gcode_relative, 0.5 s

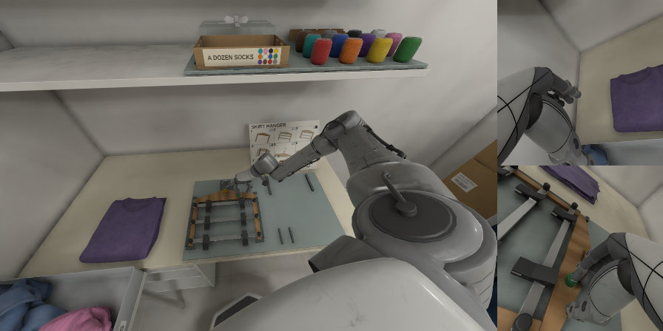R 592 -258 810, 1 2 -100, 52 86 3, 32, tips 14 26 134, 25 73 135, 7 76 135, -11 43 72. L 495 450 1171, 0 0 -100, -100 0 0, 104, tips 9 10 133, 25 -112 135, 6 -113 135, -11 -113 131. Base. Head -29 46. Camera 122 -36 1536, 61 -34 -72, -48 -88 0

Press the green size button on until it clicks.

T1 G91 G1 X-8.2 Y-7.7 Z73.2 A0.1 B-0.1 C-4.8 S72.8
T1 M100 (thumb) -2.8 -16.5 -0.4
T1 M100 (index) -1.8 12.6 -2.1
T1 M100 (middle) 0.1 17.6 0.1
T2 G91 G1 X0.1 Y-0.2 Z0.0
